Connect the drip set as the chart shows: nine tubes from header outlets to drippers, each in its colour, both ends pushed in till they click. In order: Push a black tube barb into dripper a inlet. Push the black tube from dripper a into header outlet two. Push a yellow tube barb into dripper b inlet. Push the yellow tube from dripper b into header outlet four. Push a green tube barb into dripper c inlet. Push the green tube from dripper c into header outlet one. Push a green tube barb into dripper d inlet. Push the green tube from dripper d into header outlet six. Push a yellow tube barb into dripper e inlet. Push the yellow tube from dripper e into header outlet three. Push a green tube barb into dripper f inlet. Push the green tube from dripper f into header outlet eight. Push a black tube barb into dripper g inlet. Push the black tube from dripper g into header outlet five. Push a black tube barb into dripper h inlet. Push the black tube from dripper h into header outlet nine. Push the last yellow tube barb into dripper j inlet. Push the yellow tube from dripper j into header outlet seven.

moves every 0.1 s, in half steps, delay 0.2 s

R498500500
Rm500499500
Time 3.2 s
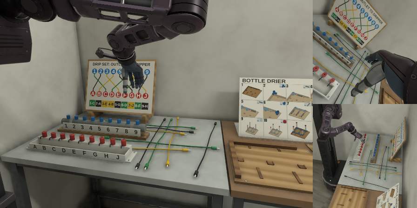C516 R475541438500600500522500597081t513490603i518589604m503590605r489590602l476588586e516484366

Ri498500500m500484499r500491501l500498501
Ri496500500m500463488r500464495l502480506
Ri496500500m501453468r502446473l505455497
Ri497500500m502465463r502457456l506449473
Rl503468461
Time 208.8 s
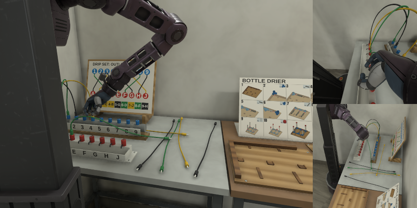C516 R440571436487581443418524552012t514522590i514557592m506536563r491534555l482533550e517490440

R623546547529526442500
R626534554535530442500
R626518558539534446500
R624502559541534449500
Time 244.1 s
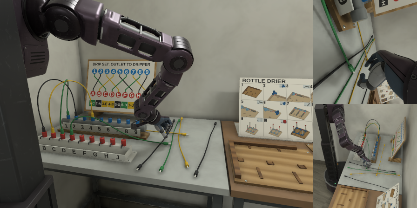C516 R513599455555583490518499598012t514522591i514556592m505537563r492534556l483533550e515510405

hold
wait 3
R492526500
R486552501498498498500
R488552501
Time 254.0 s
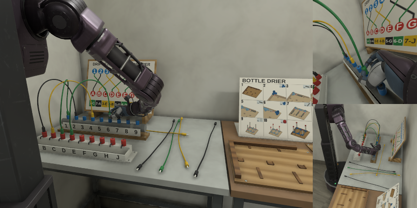C516 R440586486415548477470493595001t516529589i516549591m505538553r491536547l482535543e492537418

hold
R502512498
hold
hold
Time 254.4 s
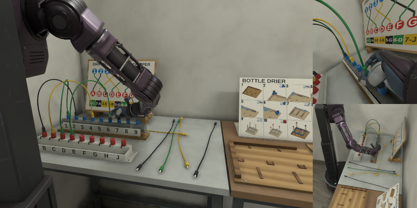C516 R440587487415548477470493595001t517529589i516549591m505538553r491536547l482535543e492537418

hold
hold
hold
R500504500
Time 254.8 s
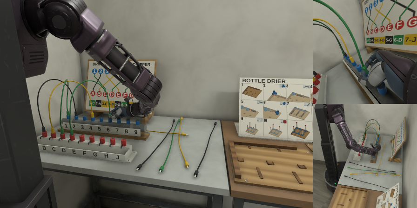C516 R440587487415548477470493595001t517529589i516548591m505538553r491536547l482535543e492537418

R500498502t500517491
R498498502
hold
hold
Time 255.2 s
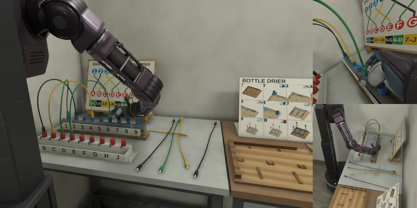C516 R440587487415548476470494595002t516529590i515548592m505538553r491536547l482535543e492537418

Rt500510496i502489493
Rt501500500i500499500
Rt500498500i499502500
Rt500496500i499504500
Rt499494501i499508499m500499502r500500501l500500501
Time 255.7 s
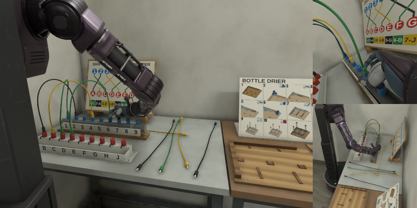C516 R440587487415548477470494595004t516527590i516549592m505538553r491536547l482535543e492537418

Rt498493501m500499506r500498505l500498504
Rt499498500i499504500m500498506r500499503l500499503
Rt499501499m500499506r500499505l501498503
Rm500500504r500499504l501499503
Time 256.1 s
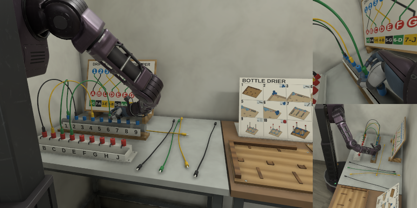C516 R440587487415548477470494595013t515521591i515556591m505537556r491535550l482534545e492537418

Rm500501503l501500503
Rr500500502
Rr500500501l500500501
Rl500500501
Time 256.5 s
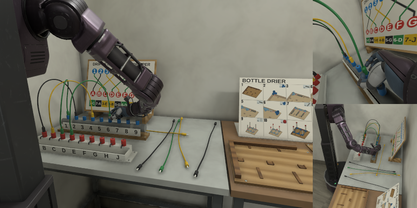C516 R440587487415548477470494595011t515523590i515557592m505537562r491534555l482533549e492537418

R510490501
R526476506
R539464512500500498500t500500501
R541460514502500494500
R537462514503500486500
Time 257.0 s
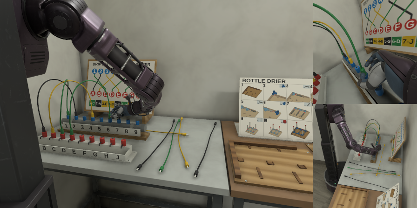C516 R444584488415548477470494595011t515523590i515557592m505537562r491534555l482533550e495534418

R529466512503502476500
R519474511502502468500
R515478511504502464500
R513482511504502462500e531446510
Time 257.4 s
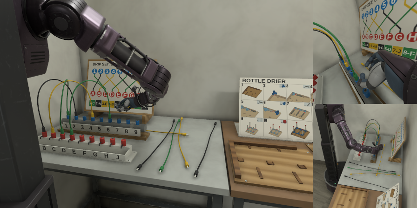C516 R451577491422559478471497596011t515523591i515557592m505537562r491534555l482533550e502526419

R511484509504502462500e527444512
R511484509504502462500
R511484509504502462500
R511482511504502462500
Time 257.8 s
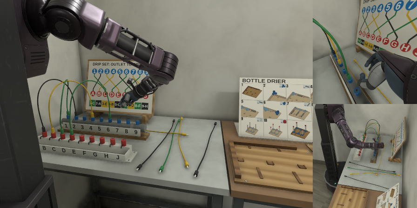C516 R455574494443580481472503596011t515523591i515557592m505537562r491534555l482533550e507515421

R511484511504502462500
R511484511504502462500
R511486511504504462500
R511486511504504462500
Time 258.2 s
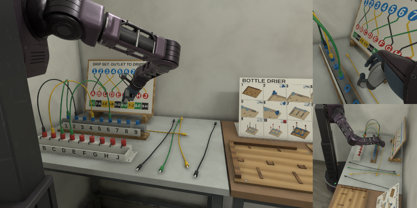C516 R459571496467593484475508596011t515523591i515557592m505537562r491534555l482533550e508508424

R509486509504502460500
R506488508504502468500
R502492506
R500498500500500496500
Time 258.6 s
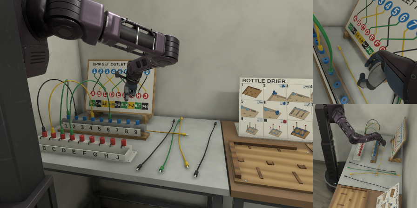C516 R461569498489599487479511597011t515523591i515557592m505537562r491534555l482533550e507506427

hold
hold
hold
hold
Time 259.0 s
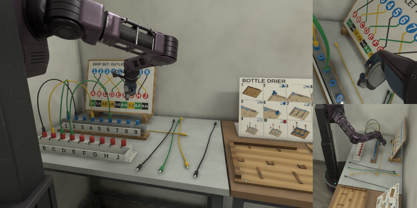C516 R462569499493599487480511597011t515523591i515557592m505537562r491534555l482533550e507506428

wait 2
B501500497
B502498486
R498498498 B504495472
B506493457
B508491444
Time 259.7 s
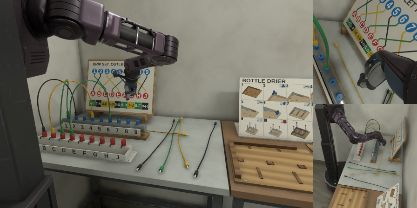C516 R467569497493599487483511598011t515523591i515557592m505537562r491534555l482533550e510506425

B510489434
B511488428
B511488424
B511488424
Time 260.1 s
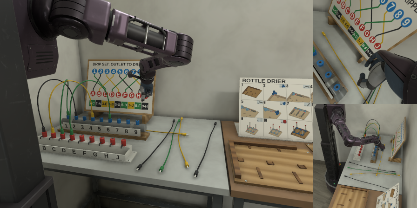C516 R490569489491599489499511599011t515523591i515557592m505537562r491534555l482533550e522506408

B511488427
B509489435
B508491443
B506493456
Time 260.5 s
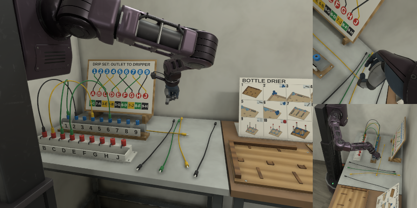C516 R519569472488599491520511597011t515523591i515557592m505537562r491534555l482533550e533506387

B505496470
B502498486
hold
hold
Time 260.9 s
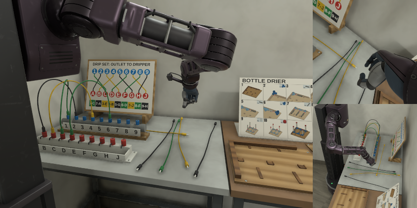C516 R533569461487599492531511594011t515523591i515557592m505537562r491534555l482533550e536506377

hold
hold
R499514514497500484500
R500528528494498470500
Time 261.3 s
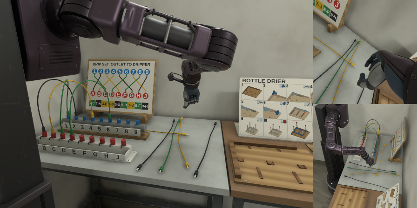C516 R532568461487599492531511594011t515523591i515557592m505537562r491534555l482533550e536506377

R498536536494498462500
R498536536494498460500
R500536534494498460500
R500536534494498460500
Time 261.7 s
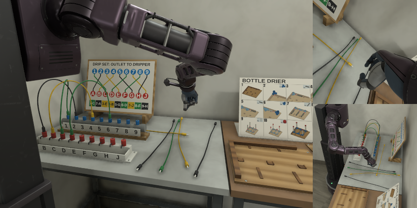C516 R533574466507599489532508594011t515523591i515557592m505537562r491534555l482533550e533512386

R500538534496496460500
R500538534496496460500
R500544532496498464500
R498552528496498468500
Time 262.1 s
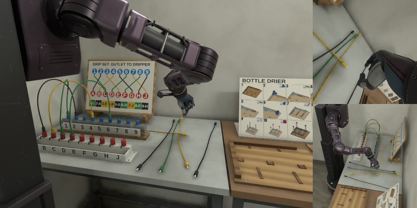C516 R535583474537591485532503595011t515523591i515557592m505537562r491534555l482533550e527519397

R497560518497498476500
R497562510497500486500e464530530
R498546504500500494500
R498526502
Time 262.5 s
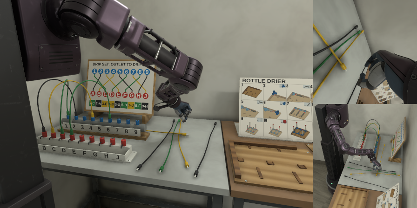C516 R535593478551584483531501595011t515523591i515557592m505537562r491534555l482533550e519526405

R498512498
R498506498
R498502500
hold
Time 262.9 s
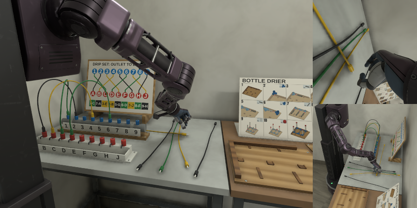C516 R536599479553583483531500595011t515523591i515557592m505537562r491534555l482533550e517528406

hold
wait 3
R500498498
hold
hold
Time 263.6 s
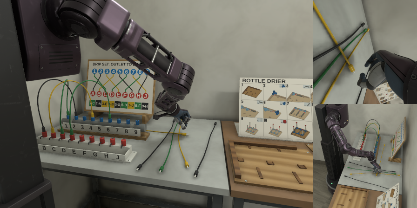C516 R536599479553583483531500595011t515523591i515557592m505537562r491534555l482533550e517528406

hold
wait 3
R490526501502500506500
R484550503503498512500
R486550501503498510500
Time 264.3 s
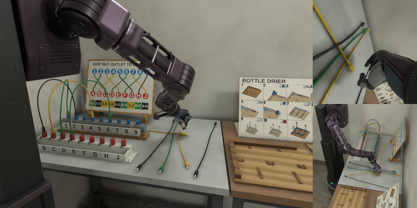C516 R535601479551584483531500595011t515523591i515557592m505537562r491534555l482533550e516529406

R492532500
R496518498
R498510500
hold
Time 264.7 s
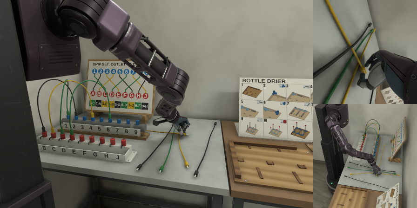C516 R534609479548586484530500595011t515523591i515557592m505537562r491534555l482533550e512532408

hold
Rt500505500i500495500
hold
hold
Ri501495500
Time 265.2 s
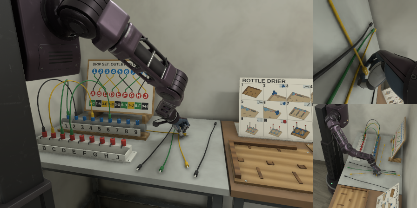C516 R534609479548586485530500595008t514525591i515554592m505537562r491534555l482533550e512533408

hold
Rt500501500i500497500
Rt501502498i501497498
Rt501507495i501492495m500500497r500500498l500500498
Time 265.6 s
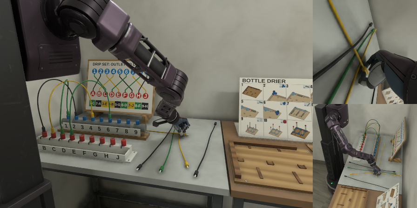C516 R534609479548586485530500595004t514527591i515550592m505537562r491534555l482533550e512533408

Rt502509494i502490494
Rt501504498i501495498r500500498l501500498
Rm500500497r500500498l501501498
Ri501495499r500500498
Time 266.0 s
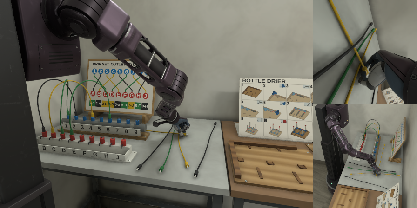C516 R534609479548586485530500595002t515528589i515549590m505537559r491534553l482533548e512533408

Rt500505499m500500497r500500498l500500498
R500496498m500500497r500500498l500500498
R508488496
R520478493500500498500m500500498r500500498l500500498
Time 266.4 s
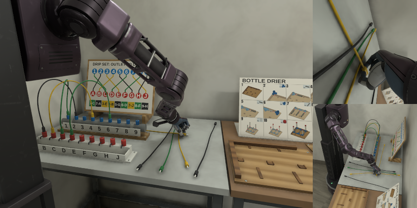C516 R534609479548586485530500595003t515528590i516549591m506537556r491534551l482534546e512532408

R543474487
R565478480500500496500
R584486471i501494497m500501499r500501498l500501499e529478482
R598490468500502496500e525476484
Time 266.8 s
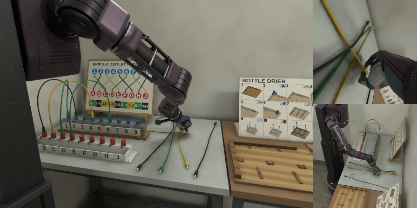C516 R542605476549586484530500595003t515528590i516549592m506537554r492534549l482534544e517530404

R602486466500502496500
R596480466t501506497r500501499
R584460467t501506498l500501500
R572442468504500500500r500501499
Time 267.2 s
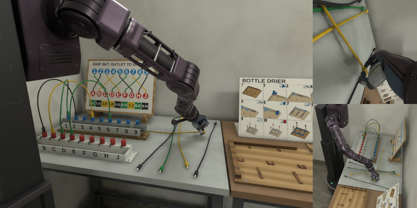C516 R561603470551585484531500595003t515528590i516548592m505538553r492535547l482535543e521525401

R556422469506500504500
R548408467506500506500
R542400467506500508500t501506497e545428447
R540400469506500508500t501508497i501493496
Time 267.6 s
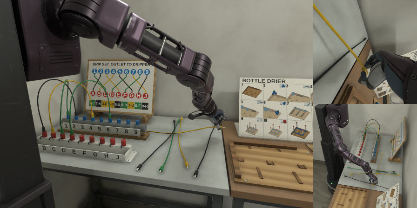C516 R577588463549586487531497595003t515528590i516548592m505538553r492536547l481535543e530515392

R538400472504500508500t501509496i501492495
R534398474505500510500t501510495i501490494
R525396482507500510500t501511494i502489493
R516394495509500509500t501510495i502490494
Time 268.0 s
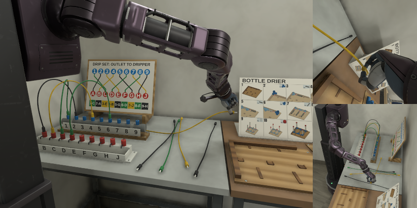C516 R585567457544589490531495595002t515528590i515548591m506538553r492536547l481535543e537502382

R502392508507500510500t501508496i502492495
R493390518507500510500t501504498i501495497m500500499r500501500
R489390523507500510500
R487390525509500509500
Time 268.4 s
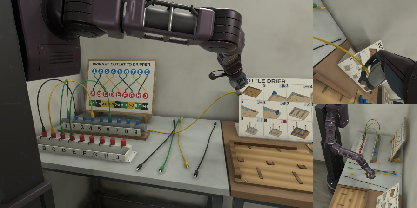C516 R587548458538592495532492595002t515528590i516548591m506538553r492536547l481535543e538492378

R487390525509500509500e503458510
R485392523507500510500
R487390523507500510500
R487396523507500510500
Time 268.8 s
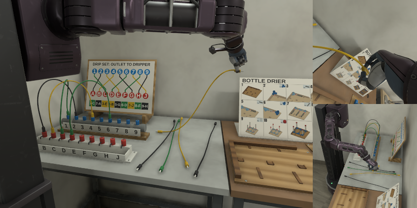C516 R584522464531595501532489594003t515527590i516548591m506538552r492537547l481535543e539484379

R491434515
R494474504
R498496500502500500500
hold
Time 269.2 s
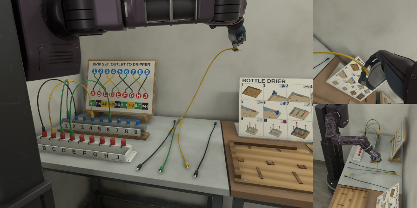C516 R583508467527596503533488594003t515527590i516548591m506538552r492537547l481535543e538480383

hold
hold
hold
R494498500
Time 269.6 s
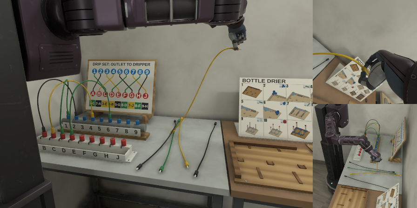C516 R583508467527596504533487594003t515527590i516548591m506538552r492537547l481535543e538480383

hold
hold
hold
R471474488503506514500
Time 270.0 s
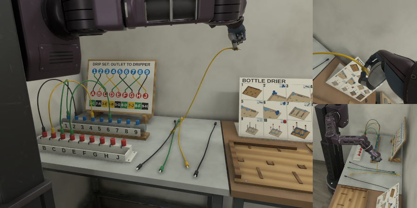C516 R583508467527596504533487594003t515527590i516548591m506538552r492537547l481535543e538480383

R444450475504510528500
R428448468502514534500t501506498i501494497
R424466467500516534500t501508497i501493496
R422486467494520534500t501509497i501492496
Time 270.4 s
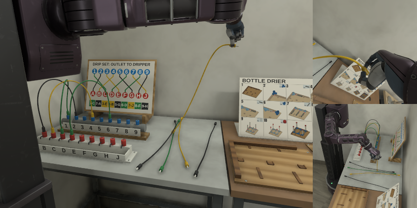C516 R576502464515599505538490592003t515527590i516548591m506538552r492537547l481535543e539477379

R418496467492524533500t501510496i501491495e498482470
R416502469490524533500t501511495i501489494e496472470
R416504467490524533500t501512494i502488493e496474472
R418504465488524533500t502512494e496482474
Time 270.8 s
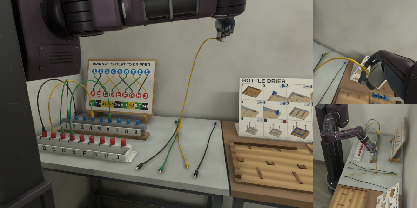C516 R557500457490600501554505584002t515528590i517548591m506538552r492537547l481535543e538474372

R418506467488524533500t503513494i498488492e499496482
R418510471492520533500t504513494e499504480
R418514475496514534500
R419522483500506536500
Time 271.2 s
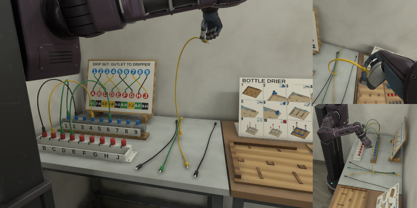C516 R539501450468595498564523573002t514528590i516548591m506538552r492537547l481535543e538472368

R419528489502500538500
R422532495506496540500
R422534497509496542500
R422534497510496539500
